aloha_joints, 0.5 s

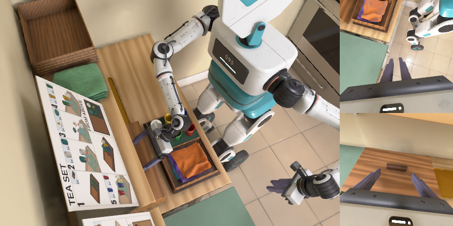R joints 91 -7 -105 69 48 -78 99, 635 60 140, 73 -14 -67, -20 -98 -1, 112. L joints 102 118 -94 115 -71 93 104, 245 467 152, 10 -36 -93, -97 -26 0, 20. Torso joints 297. Base. Camera 765 457 1230, -29 -40 -87, -83 55 3
[1.775, 2.065, -1.649, 2.009, -1.243, 1.617, 1.812, 0.16, 1.592, -0.130, -1.833, 1.205, 0.831, -1.367, 1.720, 0.88, 0.297, 0.000, 0.000, 0.000]

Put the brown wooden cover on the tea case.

[1.775, 2.065, -1.649, 2.009, -1.243, 1.617, 1.813, 0.16, 1.558, -0.156, -1.835, 1.073, 0.821, -1.298, 1.647, 0.82, 0.297, 0.000, 0.000, 0.000]
